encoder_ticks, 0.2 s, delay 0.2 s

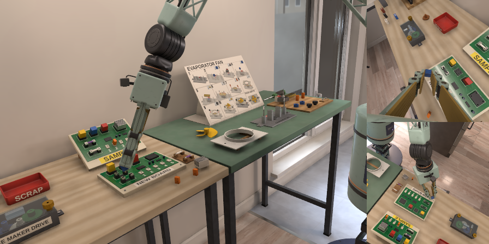R joints 36 39 108 53 14 134, 776 -467 102, 44 -9 -89, -59 -78 -22, 20. Torso joints 119. Base. Camera 1129 230 446, -60 -74 -31, -75 65 -8
2461,2492,3275,2653,2206,3571,20,119,0,0,2048

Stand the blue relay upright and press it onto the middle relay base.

2416,2486,3326,2664,2001,3722,0,119,0,0,2048
